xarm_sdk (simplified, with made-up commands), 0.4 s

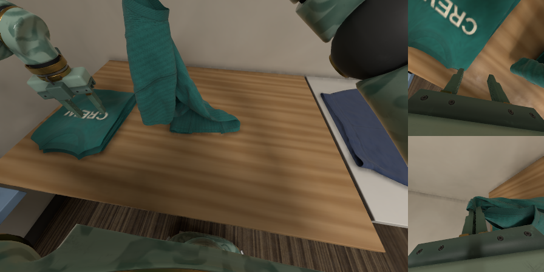R 617 230 445, 66 68 -33, 18 -57 -80, 3. L 444 401 146, 0 0 -100, 39 -92 0, 54. Base. Head 9 54. Camera 189 11 448, 58 9 -81, 15 -99 0
right.set_servo_cartesian([616.7, 229.6, 445.5, -112.4, -30.0, -32.6])
right.set_gripper_position(24)
left.set_servo_cartesian([444.1, 401.3, 145.6, 180.0, 0.1, 23.0])
left.set_gripper_position(420)
base.move(0.0, 0.0, 0.0)
head.move(8.6, 54.3)

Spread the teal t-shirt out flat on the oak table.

right.set_servo_cartesian([655.4, 222.4, 449.8, -110.2, -24.8, -38.2])
right.set_gripper_position(21)
left.set_servo_cartesian([443.9, 401.2, 145.6, 180.0, 0.1, 23.0])
base.move(0.0, -0.1, 0.0)
